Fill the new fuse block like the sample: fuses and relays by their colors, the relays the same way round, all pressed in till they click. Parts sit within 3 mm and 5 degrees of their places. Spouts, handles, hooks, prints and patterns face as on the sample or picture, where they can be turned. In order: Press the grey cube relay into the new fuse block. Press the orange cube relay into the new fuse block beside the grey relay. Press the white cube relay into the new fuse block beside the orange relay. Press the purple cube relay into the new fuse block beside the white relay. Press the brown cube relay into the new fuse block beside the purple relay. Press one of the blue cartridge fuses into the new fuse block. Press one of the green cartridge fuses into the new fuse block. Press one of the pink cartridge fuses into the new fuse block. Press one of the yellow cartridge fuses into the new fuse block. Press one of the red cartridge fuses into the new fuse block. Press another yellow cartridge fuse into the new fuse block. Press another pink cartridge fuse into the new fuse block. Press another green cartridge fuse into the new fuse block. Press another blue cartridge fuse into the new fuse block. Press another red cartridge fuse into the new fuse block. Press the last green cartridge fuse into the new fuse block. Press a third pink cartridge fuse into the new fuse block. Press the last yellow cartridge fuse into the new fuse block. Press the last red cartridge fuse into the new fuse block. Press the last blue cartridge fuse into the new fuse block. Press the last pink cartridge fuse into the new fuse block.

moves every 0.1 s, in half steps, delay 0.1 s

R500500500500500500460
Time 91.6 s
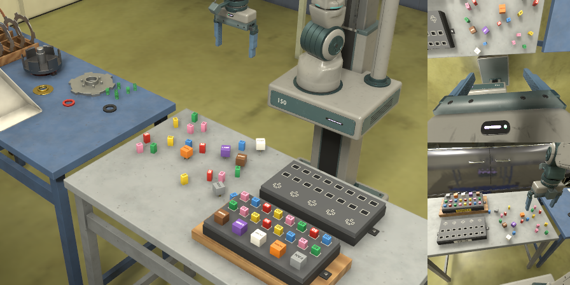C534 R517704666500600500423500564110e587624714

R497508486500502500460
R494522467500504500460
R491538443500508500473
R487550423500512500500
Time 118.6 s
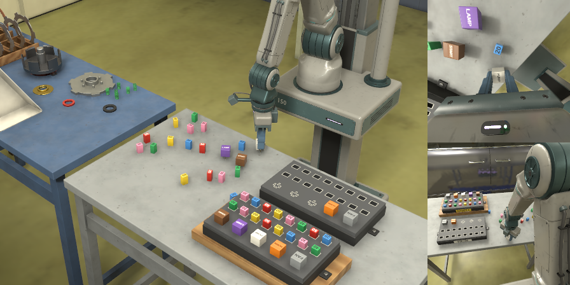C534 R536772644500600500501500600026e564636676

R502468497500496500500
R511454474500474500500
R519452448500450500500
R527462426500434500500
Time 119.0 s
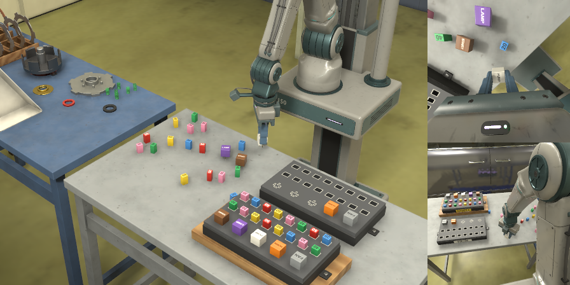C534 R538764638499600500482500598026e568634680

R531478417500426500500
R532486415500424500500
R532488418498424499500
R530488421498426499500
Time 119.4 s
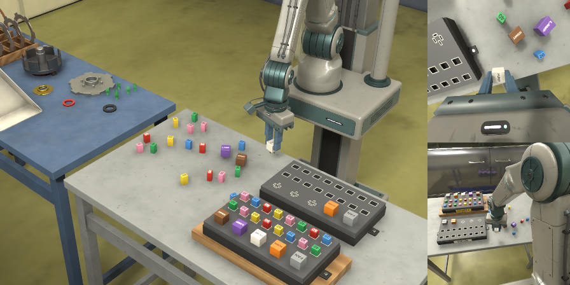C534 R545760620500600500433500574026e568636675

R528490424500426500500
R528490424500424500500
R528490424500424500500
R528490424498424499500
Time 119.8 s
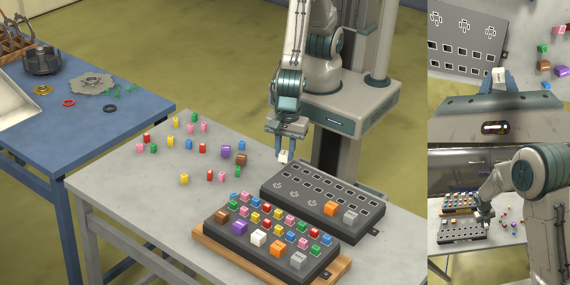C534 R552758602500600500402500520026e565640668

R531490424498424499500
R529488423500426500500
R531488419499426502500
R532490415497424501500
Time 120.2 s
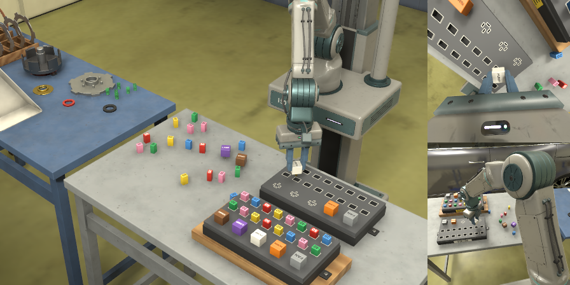C534 R557755587500600501404500472026e562647660

R532492415498426499500
R529500423500434500500
R525510435499446502500
R517522458497466501500
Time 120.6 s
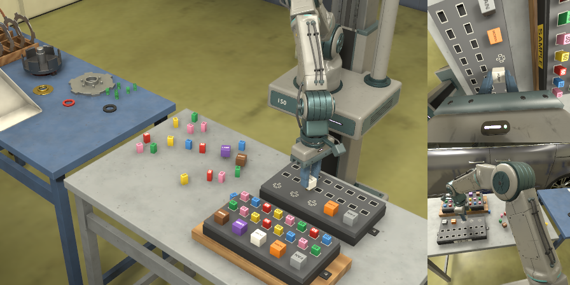C534 R564756570500600500431500428026e560657649

R505528482498484499500
R502522494
R501510498
R502502501
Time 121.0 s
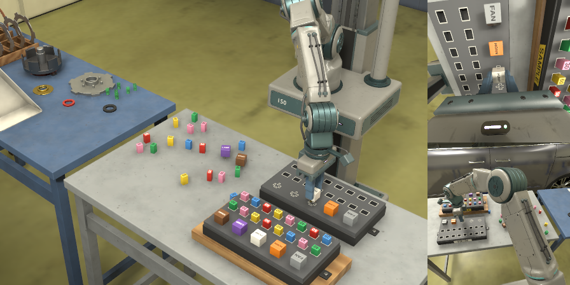C534 R564760568500600500434500425026e560661647

R499500502
hold
hold
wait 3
R500504500
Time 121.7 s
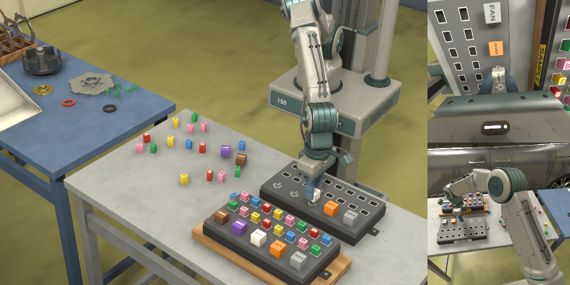C534 R564760568500600500434500425026e560661647

R500508500
R500510500
R500510500
R500512500
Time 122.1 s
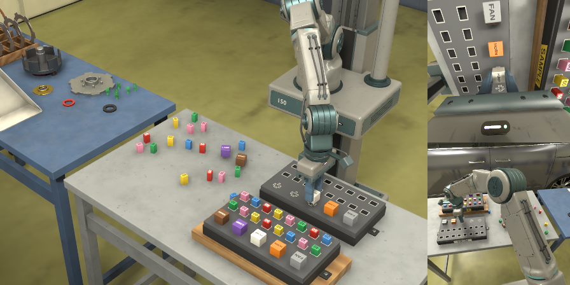C534 R564762568500600500434500425026e559662646

R499514502
R499512502
hold
hold
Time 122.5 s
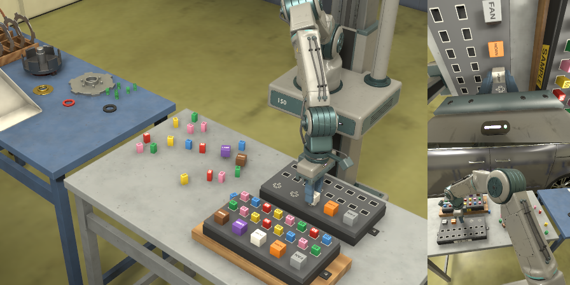C534 R564763568500600500434500425026e559662646

R500516500
R500524500
R500532500
R500538500
R500540500
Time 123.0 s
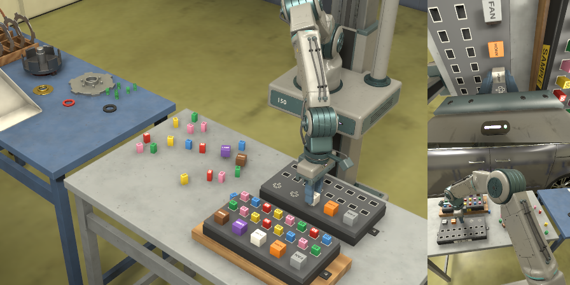C534 R564764568500600499434499425026e559662645

R500540500
R498536499
hold
hold
R500522500
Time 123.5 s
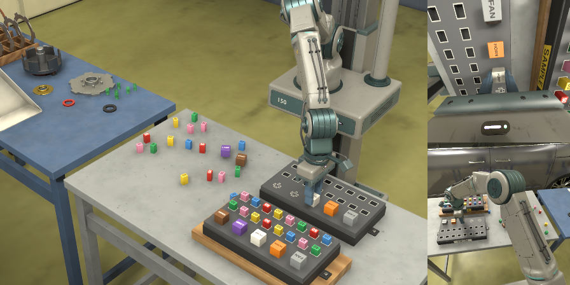C534 R564764568500600500434500425026e559663645

R500512500
R500504500
R500498500
R500496500
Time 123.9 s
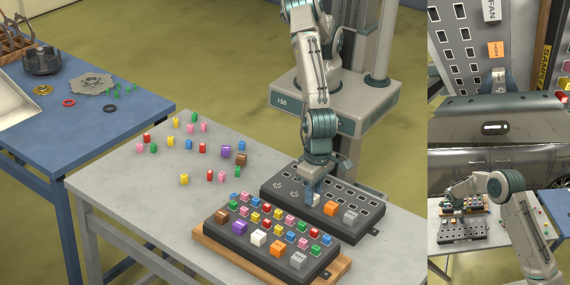C534 R564764568500600500434500425026e559663645

hold
hold
R500496500500500500510
hold
hold
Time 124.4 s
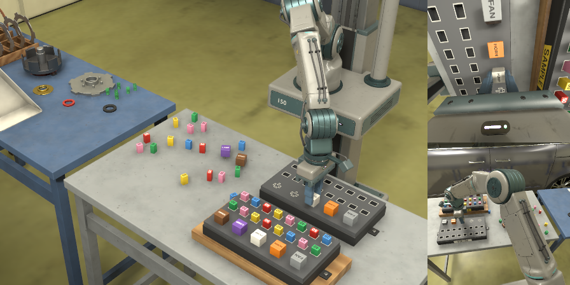C534 R564764568500600500434500425036e560662645

hold
hold
hold
R500480500
R497462505500504500500
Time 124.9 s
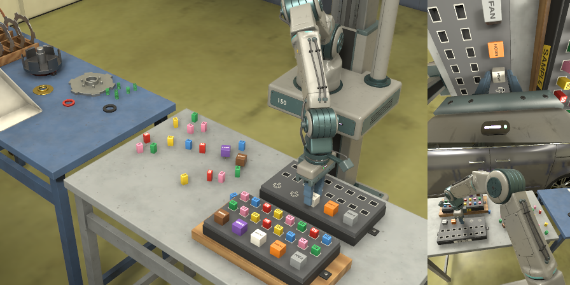C534 R564763568500600500434500425036e560662646

R479454527500526500500e493466532
R458460551500552500507
R443476568500570500500
R439494575501576498500
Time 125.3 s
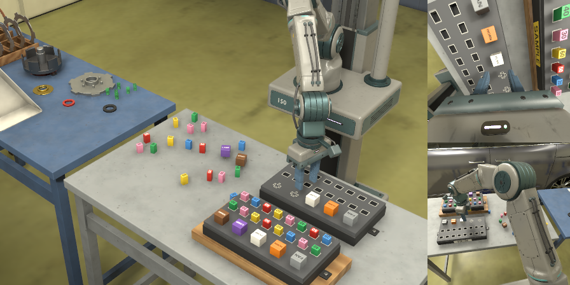C534 R557754578500600499413499451043e559653655

R439504575501580498500
R440504573503580499500
R444504571502580501500
R445504566500578500500
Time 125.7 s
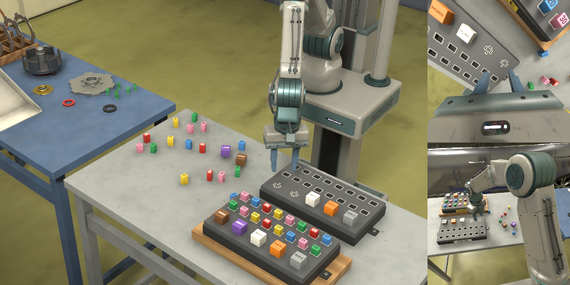C534 R544755593500600500400500508043e559645663

R445504566500578500500
R444504568501580498500
R446504567501580498500
R444504568500580500500
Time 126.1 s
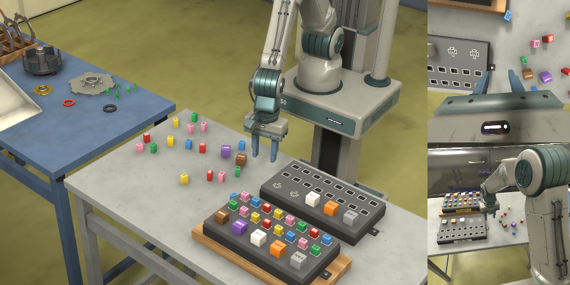C534 R531756609500600500426501568043e559641670

R444504568502578501500
R441504571502578501500
R440504573500580500500
R439506575500578500500
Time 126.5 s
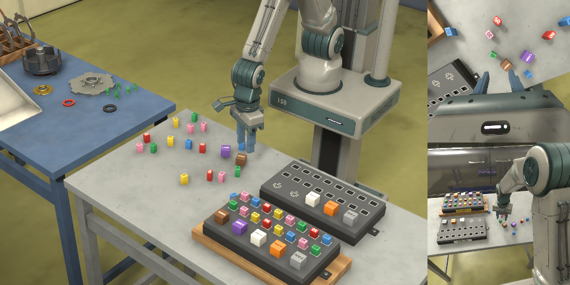C534 R520757623500600500470500595043e559639675

R444514568501568498500
R453524558500554500500
R471532536500536500500
R487532515500518500500
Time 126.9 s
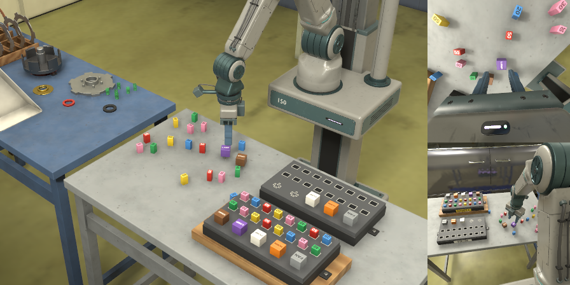C534 R510762635500600499512501599043e556639676

R498524503
R499512502
hold
hold
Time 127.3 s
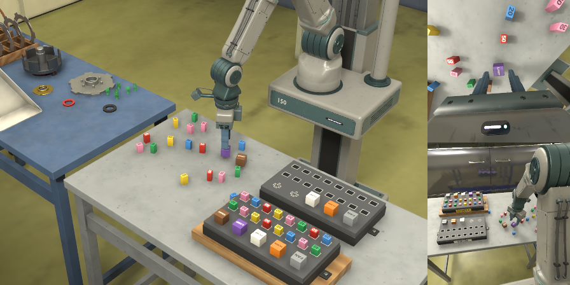C534 R509765635500600500513500599043e554641674

R501500498
hold
R500504500
R500520500
R500536500
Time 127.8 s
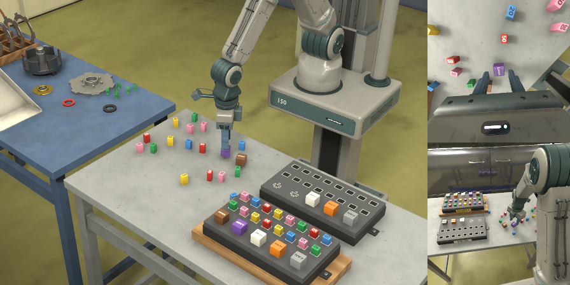C534 R510765635500600500513500599043e553642674

R498536499
R499528502
hold
R500504500
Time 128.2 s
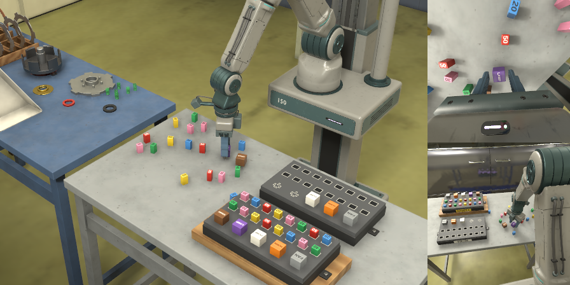C534 R509772635500600500512500599043e551644671

R500500500
R500500500500500500460
R500500500500500500460
R500500500500500500472
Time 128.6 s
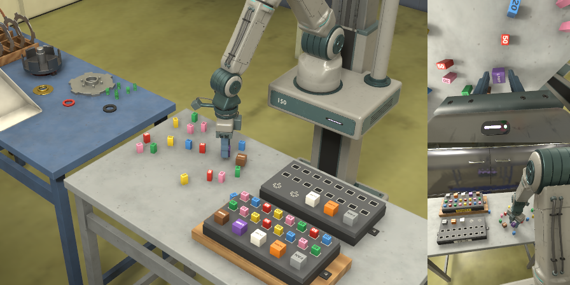C534 R509773635500600500513500599026e551645671

hold
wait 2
R500484500
R502466497500494500500
R513450485500472500500
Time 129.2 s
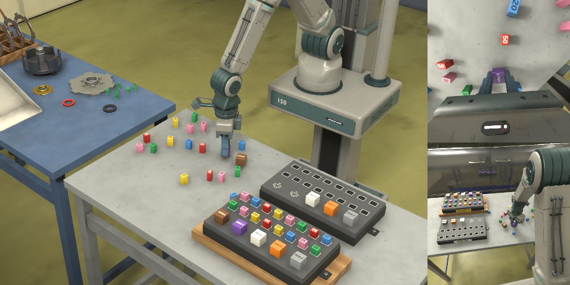C534 R509770635500600500512500599026e552643672

R525444467500448500500
R537450450500432500500
R546466440500424500500
R551480436500420500500
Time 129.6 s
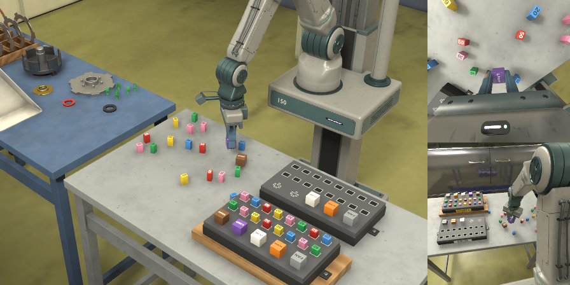C534 R516760627500600500473500596026e557640675

R549486436500420500500
R546490440500422500500
R546494440499422502500
R546494440499422502500
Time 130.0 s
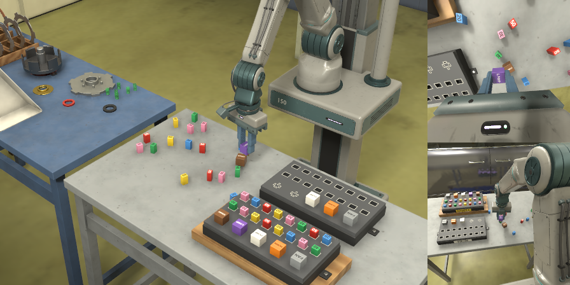C534 R526757614500600500424500565026e557641672

R548492441500420500500
R546492440498420499500
R545492441498422499500
R546492440500422500500
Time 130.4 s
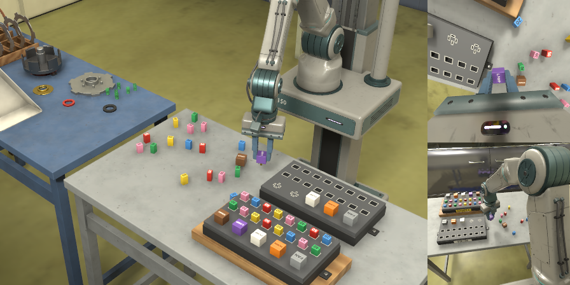C534 R536756601500600500401500511026e556644667

R548492438500422500500
R551494436500422500500
R553496434497422501500e488532468
R548504438497430501500e489534466
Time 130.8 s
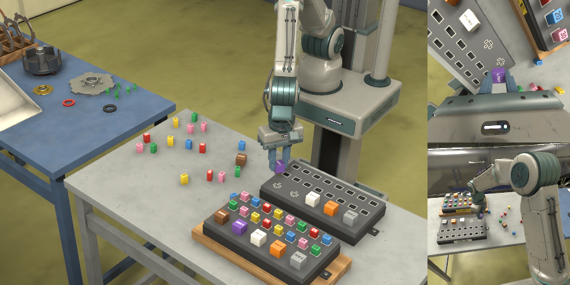C534 R546754587500600500411500455026e555650660

R538512448500444500500
R526522469500464500500
R512530486498482499500
R502522497498494499500
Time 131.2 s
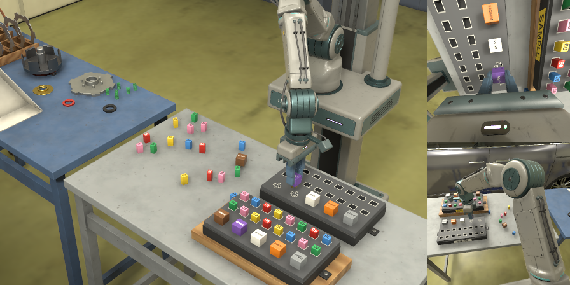C534 R553758578500600500433500426026e554656654

R501512498
hold
hold
hold
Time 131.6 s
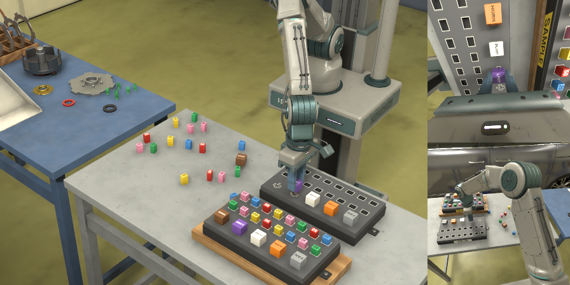C534 R554760578500600500434500425026e553657654

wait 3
R499504502
R499508502
R498510499
R500510500
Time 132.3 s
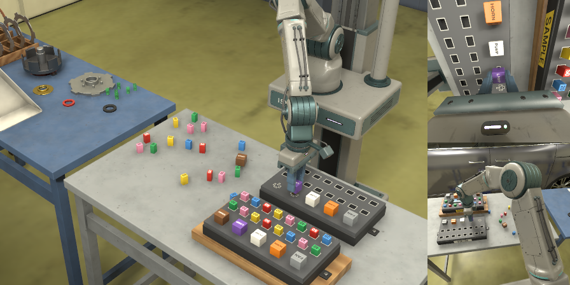C534 R554762578500600500434500425026e553657653

R500512500
R500512500
R500512500
hold
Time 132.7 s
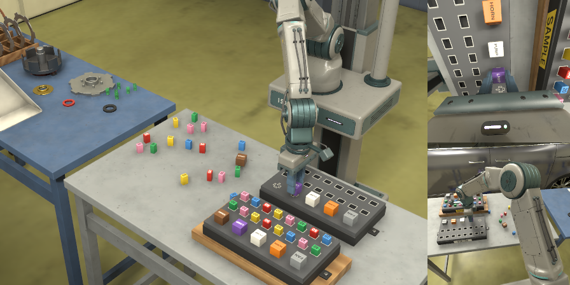C534 R554763578500600499434500425026e553658653

hold
R499516502
R500524500
R500532500
R500538500
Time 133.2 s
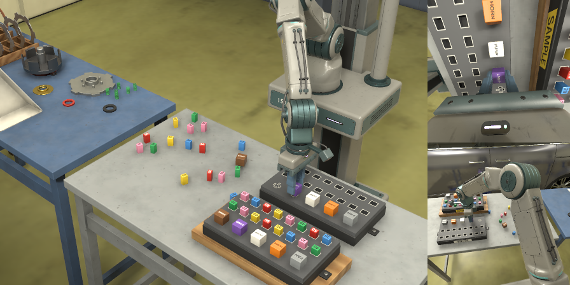C534 R554763578500600499434499425026e553658652

R500540500
R500540500
hold
hold
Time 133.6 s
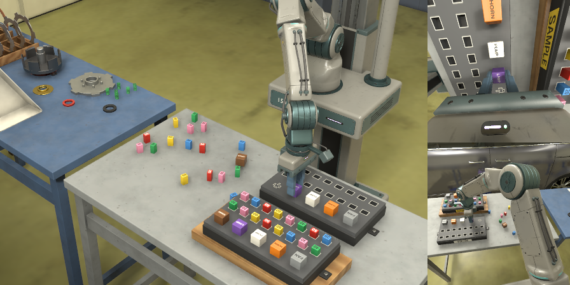C534 R554765578500600499434499425026e553659652

R500534500
hold
R500532500
R500522500
R500510500
R500502500
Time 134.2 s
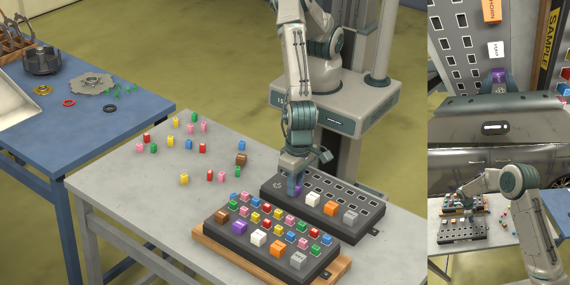C534 R554765578500600499434499425026e553658652

R500496500
hold
hold
R500496500500500500510
hold
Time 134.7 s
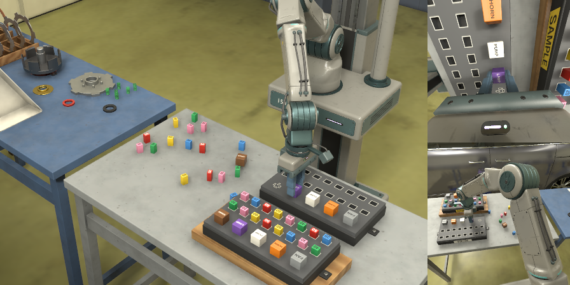C534 R554765578500600500434500425026e553658652

hold
hold
hold
hold
R500480500
